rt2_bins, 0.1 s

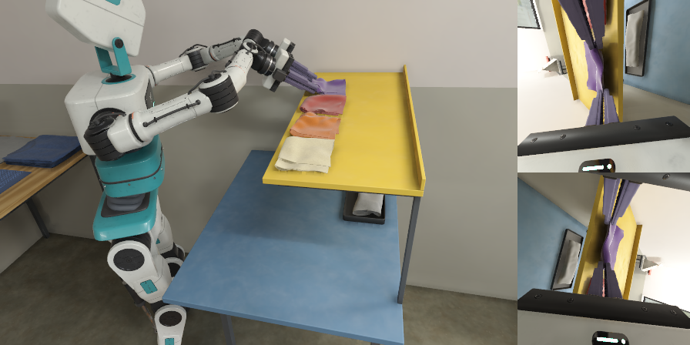R 686 26 408, 84 -3 -54, 53 -18 83, 5. L 723 134 408, 77 -30 -56, -53 18 -83, 4. Base. Camera 304 -1165 841, 12 85 -52, 98 -19 -9

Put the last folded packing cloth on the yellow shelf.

0 128 128 128 128 128 128 220 128 128 128 128 128 128 222 128 128 128
